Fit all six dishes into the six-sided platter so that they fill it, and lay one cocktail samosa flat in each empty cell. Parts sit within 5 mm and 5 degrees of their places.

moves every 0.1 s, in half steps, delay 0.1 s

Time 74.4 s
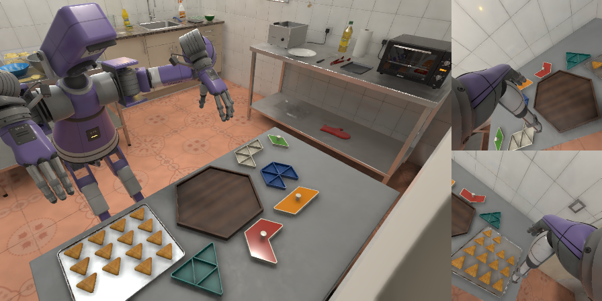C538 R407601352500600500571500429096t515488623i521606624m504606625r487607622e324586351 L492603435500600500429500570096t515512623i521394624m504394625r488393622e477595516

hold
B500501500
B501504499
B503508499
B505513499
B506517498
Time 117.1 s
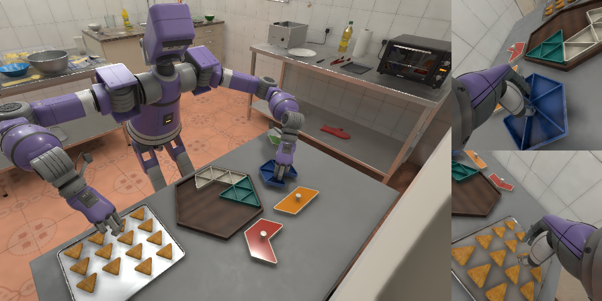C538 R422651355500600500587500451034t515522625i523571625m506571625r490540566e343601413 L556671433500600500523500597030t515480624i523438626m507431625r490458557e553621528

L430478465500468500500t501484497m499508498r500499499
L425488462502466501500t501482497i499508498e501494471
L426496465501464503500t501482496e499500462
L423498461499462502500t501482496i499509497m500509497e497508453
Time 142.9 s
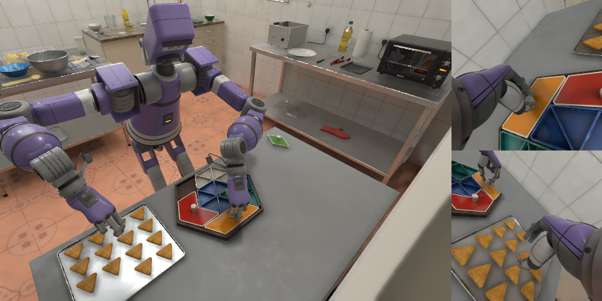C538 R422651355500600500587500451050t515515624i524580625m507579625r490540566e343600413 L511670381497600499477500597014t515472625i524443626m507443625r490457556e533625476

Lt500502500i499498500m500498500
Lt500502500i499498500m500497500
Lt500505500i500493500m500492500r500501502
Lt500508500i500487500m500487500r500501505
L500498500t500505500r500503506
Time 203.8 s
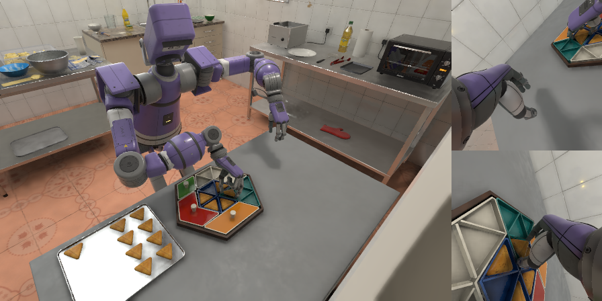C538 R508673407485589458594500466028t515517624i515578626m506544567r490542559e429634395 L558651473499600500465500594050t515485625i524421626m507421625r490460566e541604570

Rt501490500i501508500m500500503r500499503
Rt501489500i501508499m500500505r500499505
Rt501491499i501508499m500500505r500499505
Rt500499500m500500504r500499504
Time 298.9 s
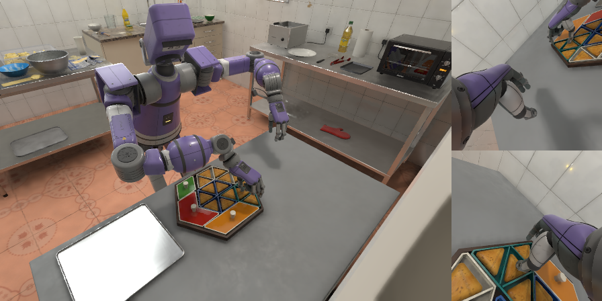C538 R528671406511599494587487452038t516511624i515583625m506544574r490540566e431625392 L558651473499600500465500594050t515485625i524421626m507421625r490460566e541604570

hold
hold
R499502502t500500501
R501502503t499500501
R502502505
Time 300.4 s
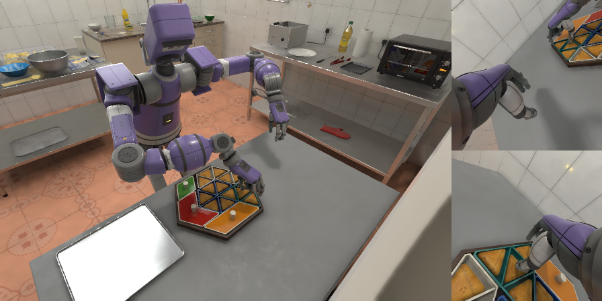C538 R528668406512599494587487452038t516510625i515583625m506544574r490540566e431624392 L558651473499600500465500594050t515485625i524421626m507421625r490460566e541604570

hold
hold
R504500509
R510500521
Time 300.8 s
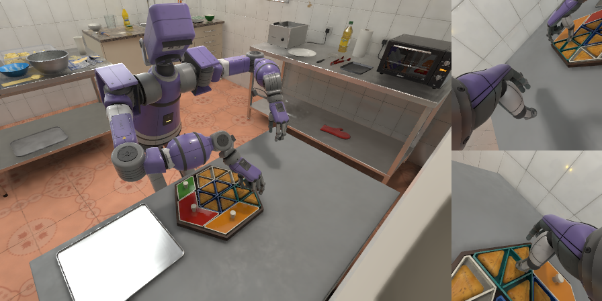C538 R529668407512599494587487452038t515511625i515583625m506544574r490540566e432624392 L558651473499600500465500594050t515485625i524421626m507421625r490460566e541604570

R520504537
R525508548e537502519
R520510541
R512510526
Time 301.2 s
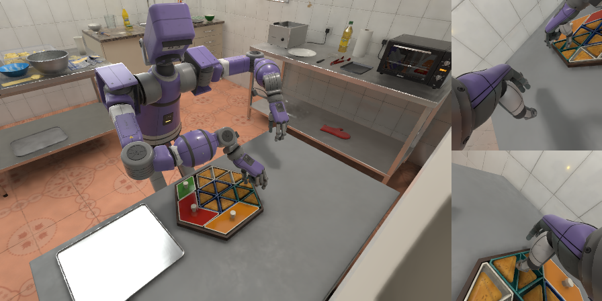C538 R533669416512599493587487452038t515511625i515583625m506544574r490540566e438624395 L558651473500600500465500594050t515485625i524421626m507421625r490460566e541604570

R505512512
R503510504
R500510500
R500510500
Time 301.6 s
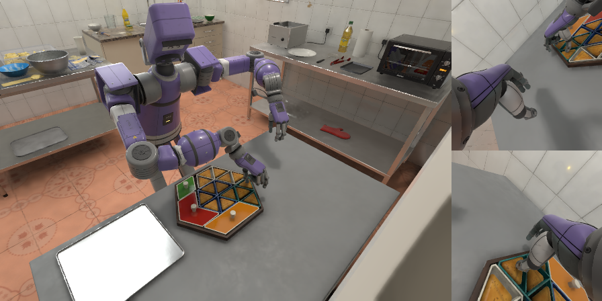C538 R534671417512599494587487452038t515511625i515583625m506544574r490540566e439626396 L558651473499600500465500594050t515485625i524421626m507421625r490460566e541604570

hold
hold
R497504501
R494504504
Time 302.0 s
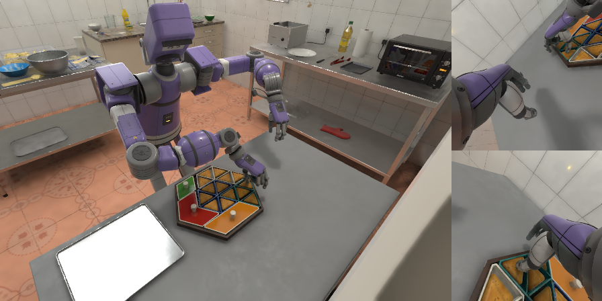C538 R534672417511599494587487452037t515511625i515583625m506544574r490540566e439626396 L558651473499600500465500594050t515485625i524421626m507421625r490460566e541604570

R494502504t500499500
R494502504t499498500
R496502503
hold
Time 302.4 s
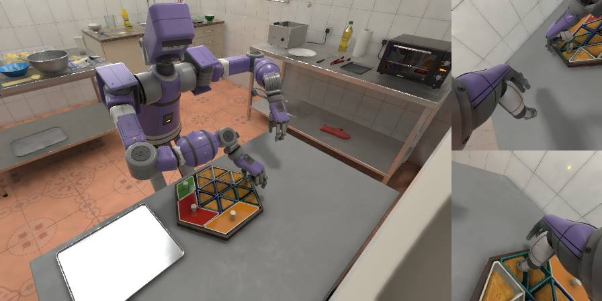C538 R532672418511599494587487452036t515512624i515583625m506544574r490540566e439627396 L558651473499600500465500594050t515485625i524421626m507421625r490460566e541604570

Rt500497499
hold
R499496502
R499488502
R500480500t500499501
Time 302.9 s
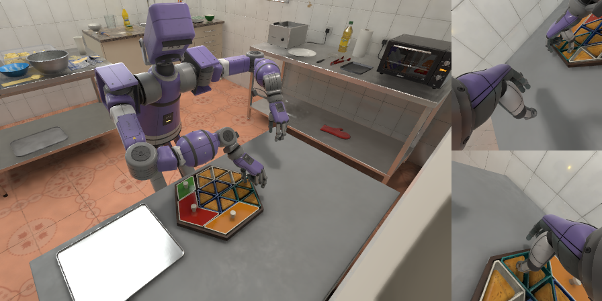C538 R532671418511599494587487452039t515510624i515583625m506544574r490540566e439626396 L558651473499600500465500594050t515485625i524421626m507421625r490460566e541604570

R501476498t500501501
R501484498
R500492500
hold
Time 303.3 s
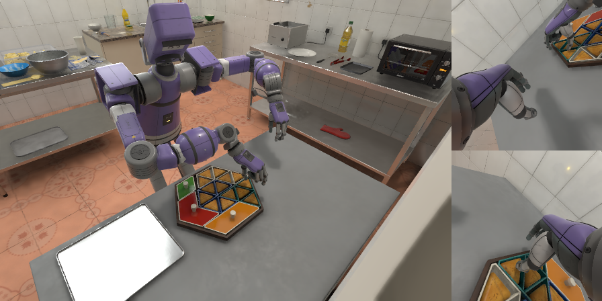C538 R532668418511599494587487452038t515510624i515583625m506544574r490540566e439625396 L558651473499600500465500594050t515485625i524421626m507421625r490460566e541604570

R500500500
R498500499
R490500493501500503500
R478496486504500506500
R455492473504500506500e461484476
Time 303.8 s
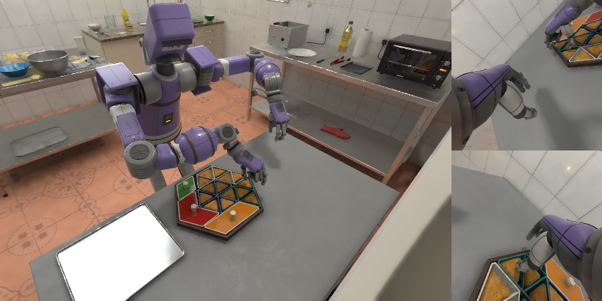C538 R531667417510599494587488452038t515511624i515583625m506544574r490540566e437624395 L558651473499600500465500594050t515485625i524421626m507421625r490460566e541604570

R435488460504500506500
R421486453504500506500
R412484449504500506500
R410486448504500506500e404478474
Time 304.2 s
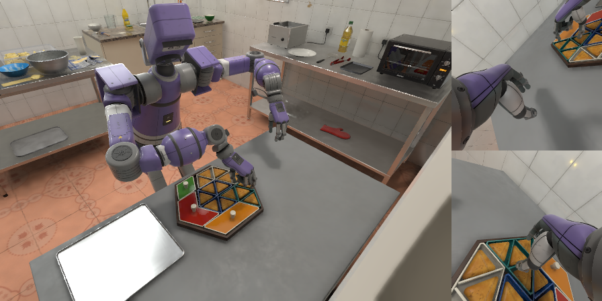C538 R516665409506600497587493451038t515511624i515583625m506544574r490540566e421621388 L558651473499600500465500594050t515485625i524421626m507421625r490460566e541604570

R409484445504500506500e402476482
R409484445505500507500e401474488
R410486448505500507500e403474496
R410486448502500505500
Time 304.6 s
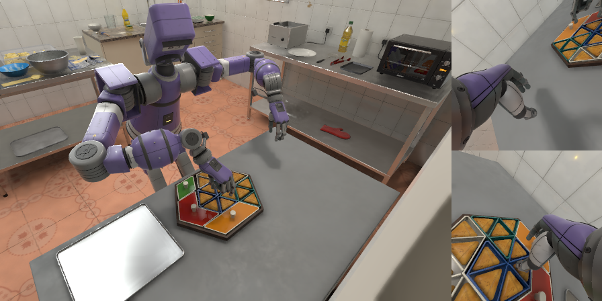C538 R496662397501600500587499451038t515511624i515583625m506544574r490540566e399616385 L558651473499600500465500594050t515485625i524421626m507421625r490460566e541604570

R410482448
R408484447
R410486448
R408486447
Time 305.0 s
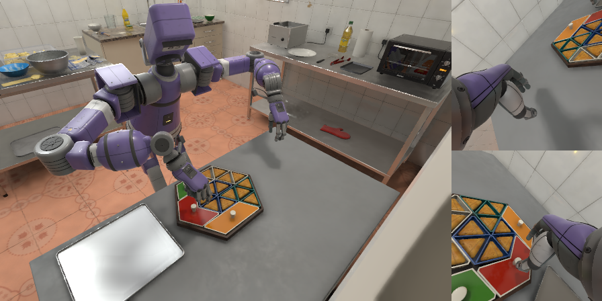C538 R476658386500600500587500451038t515511624i515583625m506544574r490540566e377612389 L558651473499600500465500594050t515485625i524421626m507421625r490460566e541604570

R406484446
R406484446
R408484447
R410486448
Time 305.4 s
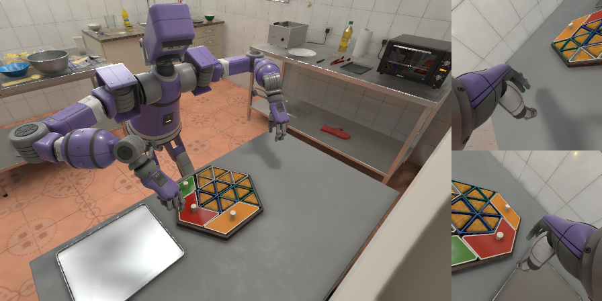C538 R456655374500600500587500451038t515511624i515583625m506544574r490540566e358607399 L558651473499600500465500594050t515485625i524421626m507421625r490460566e541604570

R410486448
R410486448
R410486448
R417490451
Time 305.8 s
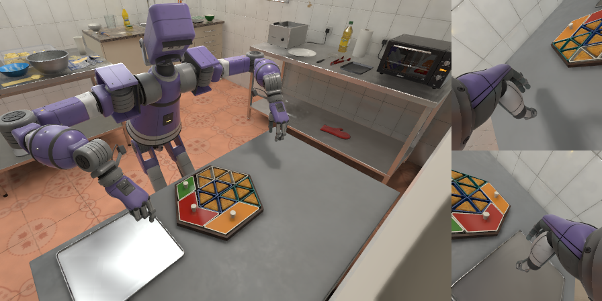C538 R437651363500600500587500451038t515511624i515583625m506544574r490540566e347602408 L558651473499600500465500594050t515485625i524421626m507421625r490460566e541604570

R427496459
R449502472
R471506483
R487506491
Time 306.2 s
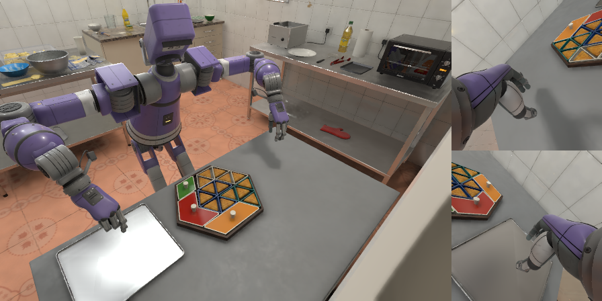C538 R423651355500600500587500451038t515511624i515583625m506544574r490540566e344601413 L558651473499600500465500594050t515485625i524421626m507421625r490460566e541604570

hold
hold
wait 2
Ri500501500m500500501
Rt500495501i502507501m499501512
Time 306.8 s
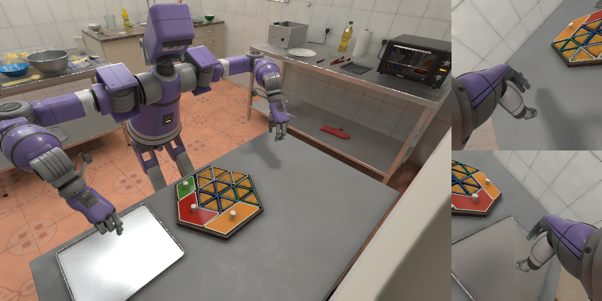C538 R422651355500600500587500451038t515511624i515583625m506544575r490540566e343601413 L558651473499600500465500594050t515485625i524421626m507421625r490460566e541604570

Rt500487501i505515501m498513534
Rt500481499i505516500m499543546
Rt500483498i506514498m501557535
Ri504508498m502541514
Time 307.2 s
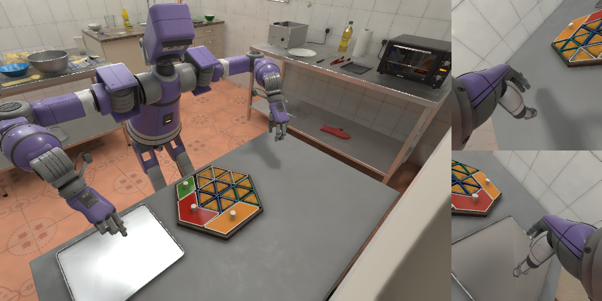C538 R422651355500600500587500451086t515492624i521602625m505583624r490540566e344601413 L558651473499600500465500594050t515485625i524421626m507421625r490460566e541604570

Rm502524501
hold
hold
Rm500501500
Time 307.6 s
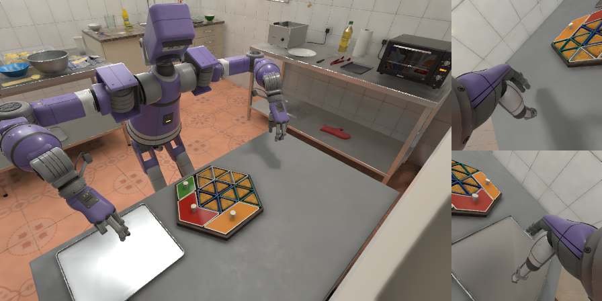C538 R422651355500600500587500451096t515488623i524606624m507606625r490540566e344601413 L558651473499600500465500594050t515485625i524421626m507421625r490460566e541604570

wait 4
R502500501t500502501i500499500
R509502509499500497500t500512502i500494501m500494500e498508499
R522504518498500495500t500517502i500489501m500488500
R542504532496500494500i500486501m500488500
R561508549496500494500t500510500i500488500m500488500
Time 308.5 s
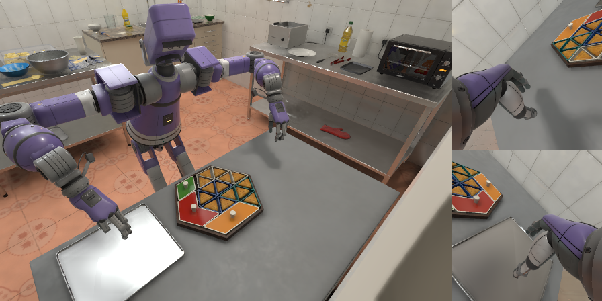C538 R425652357502600499587497451080t515502625i523596626m507597625r490540566e343602413 L558651473499600500465500594050t515485625i524421626m507421625r490460566e541604570

R575510560496500494500t500509500i500489500m500488500
R581512566496500494500t500504500i500490500m500488500
R583510567496500494500t500503500i500496500m500495500
R583512567496500494500t500502500i500496500m500496500
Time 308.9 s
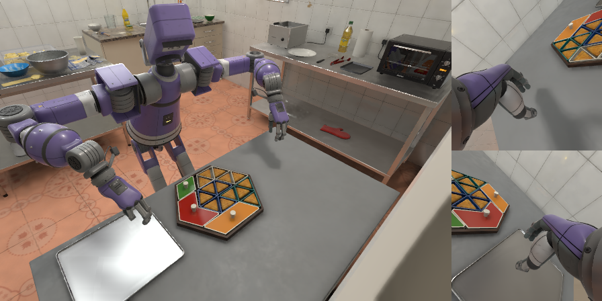C538 R441654370507600496587492451057t515510625i523582626m506582625r490540566e348603408 L558651473499600500465500594050t515485625i524421626m507421625r490460566e541604570

R585512567496500494500
R586512568497500492500t500503500
R585510567t500501500m500499500e573522449
R585510567t500505499i500497499m500497499r500500498
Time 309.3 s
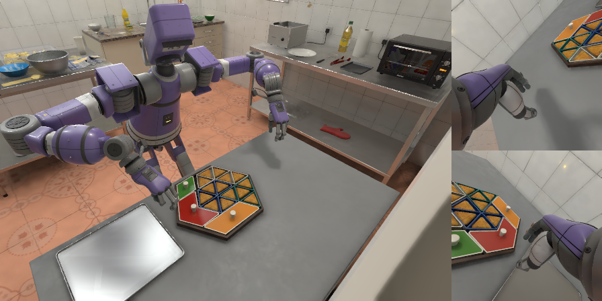C538 R460657385511599494587487452052t515513625i523579626m506580626r490540566e360608398 L558651473500600500465500594050t515485625i524421626m507421625r490460566e541604570

R585510563t500500499i501500500m500499500r500500501
R584514565t500500499i500501500r500500501
R586512568t500499500r500500501e616532462
R583510567e619528473
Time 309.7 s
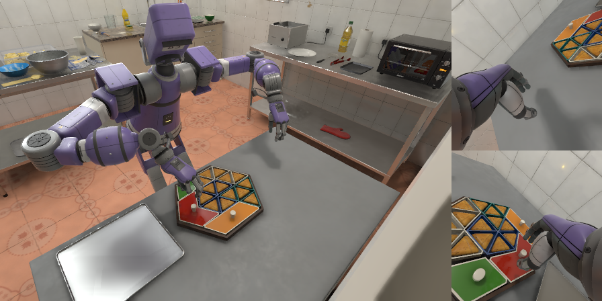C538 R478659399512599494586487452050t515514624i524579625m506579625r490540566e383615388 L558651473500600500465500594050t515485625i524421626m507421625r490460566e541604570

R582510564e620530484
R584514565e623530495
R582516564e618528506
R580518563e614526515
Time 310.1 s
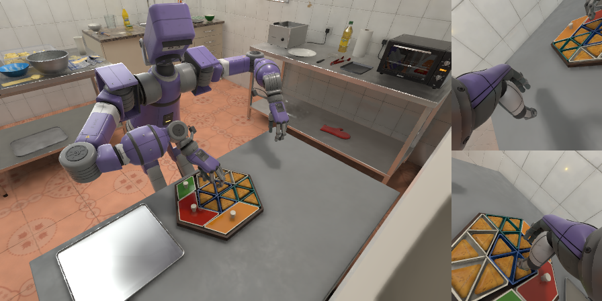C538 R496662413511599494586487451050t515514624i523579625m506579625r490540566e409621386 L558651473500600500465500594050t515485625i524421626m507421625r490460566e541604570

R571524558e599526521
R561530549e578524524
R538530531
R520526514
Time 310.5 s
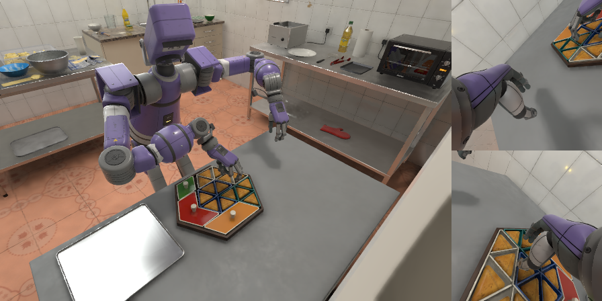C538 R511667425511599494586487451050t515514624i523579625m506579625r490540566e426626391 L558651473500600500465500594050t515485625i524421626m507421625r490460566e541604570

R506520505
R502514501
R500510500
R500508500
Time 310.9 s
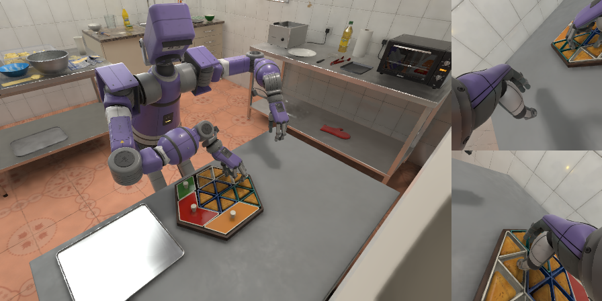C538 R513671426511599494587487452050t515514624i523579625m506579625r490540566e427629392 L558651473499600500465500594050t515485625i524421626m507421625r490460566e541604570

R500506500
R498504499
R496502500
R494502499
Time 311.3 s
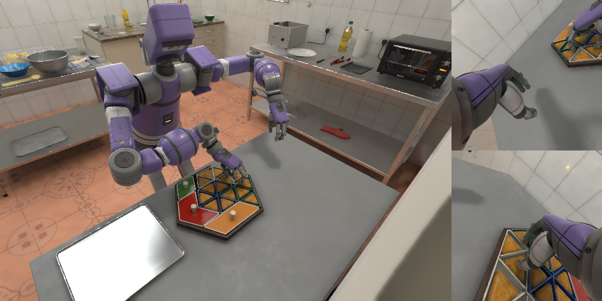C538 R512672426511599494586487452049t515515624i523579625m506579625r490540566e427629392 L558651473499600500465500594050t515485625i524421626m507421625r490460566e541604570

R494502499
R492502498t500498501
R492502498
R494502499
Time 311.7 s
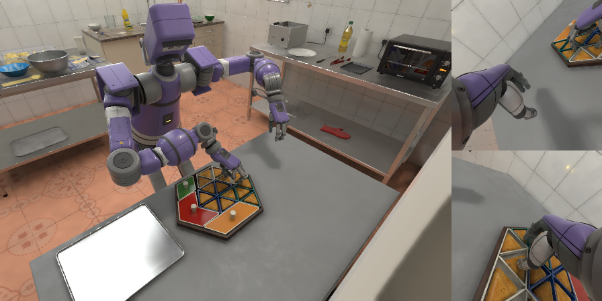C538 R511672426512599494586487452048t516516624i523579625m506579625r490540566e425629391 L558651473499600500465500594050t515485625i524421626m507421625r490460566e541604570

R496502500t499497500
Rt498496500
hold
Rt498496500
hold
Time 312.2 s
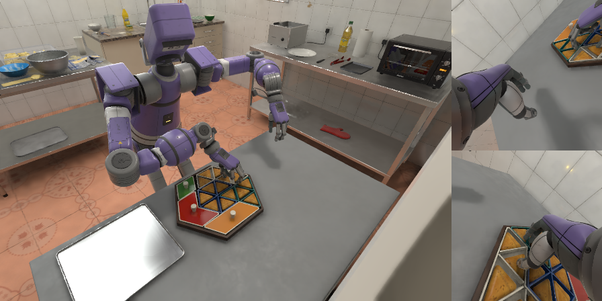C538 R510672425512599494586487451049t515515625i523579625m506579625r490540566e425629391 L558651473499600500465500594050t515485625i524421626m507421625r490460566e541604570

hold
R503502499t499496500
R506502501
R506502501
R509502500
R509502500
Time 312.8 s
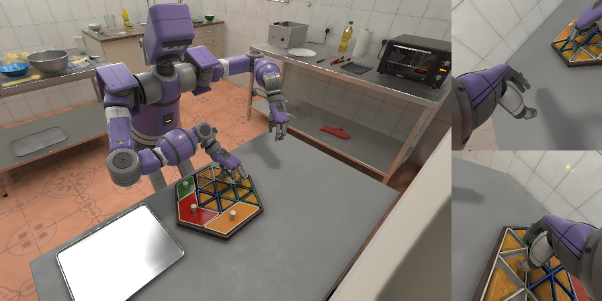C538 R512672426511599494587487452053t513512624i523579625m506579625r490540566e426629392 L558651473499600500465500594050t515485625i524421626m507421625r490460566e541604570

R509502500
Rt502501500
R503500499t502502500
R502496501t502503500
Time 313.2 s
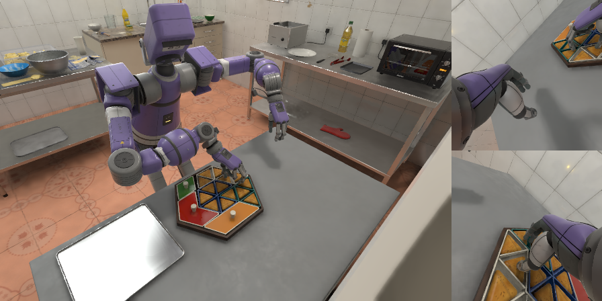C538 R512672426511599494587487452053t514511624i523579625m506579625r490540566e427629392 L558651473499600500465500594050t515485625i524421626m507421625r490460566e541604570

R498492499t502503500
R486492497
R471494495t500501500
R465498494
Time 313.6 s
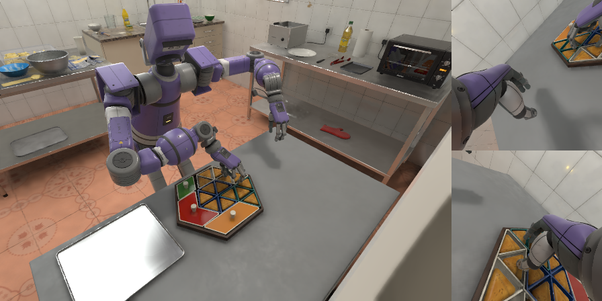C538 R509670425512599494586487452051t515514624i523579625m506579625r490540566e424629391 L558651473499600500465500594050t515485625i524421626m507421625r490460566e541604570

R468500493
R479502496e481492493
Re495492497
R500500500
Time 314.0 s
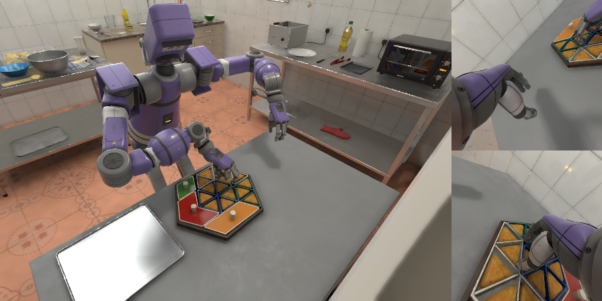C538 R505671424512599494586487452051t515514624i523579625m506579625r490540566e420628390 L558651473500600500465500594050t515485625i524421626m507421625r490460566e541604570

hold
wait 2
R498504499
R496508498
R496510500
